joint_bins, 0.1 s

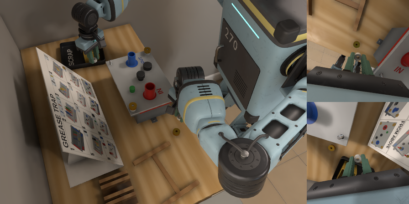R joints 88 33 -79 70 78 -89 85, 572 -253 970, 0 0 -100, 75 66 0, 21. L joints 97 32 -103 127 79 -80 -60, 306 98 958, 0 0 -100, 39 -92 0, 20. Torso joints 506. Base. Camera 559 524 1705, -19 -55 -81, -96 26 5

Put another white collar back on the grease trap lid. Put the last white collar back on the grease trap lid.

131 132 128 142 131 123 106 40 131 116 136 123 136 122 170 40 128 128 128 128
